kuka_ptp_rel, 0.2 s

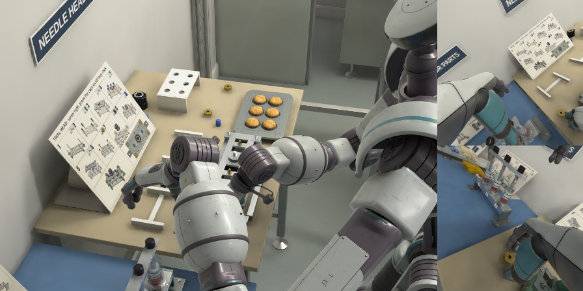R joints 28 19 -48 120 15 -80 21, 491 88 21, 1 0 -100, 81 59 1, 44, tips 21 26 153, 34 91 155, 9 90 154. L joints 48 57 -33 130 47 -89 47, 577 253 264, 0 1 -100, -100 7 0, 119, tips 22 14 152, 30 -130 153, 6 -130 155. Torso joints 555. Base. Camera 41 1201 1349, 28 -72 -64, -94 -35 -3

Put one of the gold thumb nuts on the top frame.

R: PTP_REL {A1 -0.03, A2 0.06, A3 0.02, A4 0.03, A5 0.01, A6 0.05, A7 -0.01}
R: GRIP(43.4)
R: SET_thumb({thumb_x -0.1, thumb_y 1.8, thumb_z -0.1})
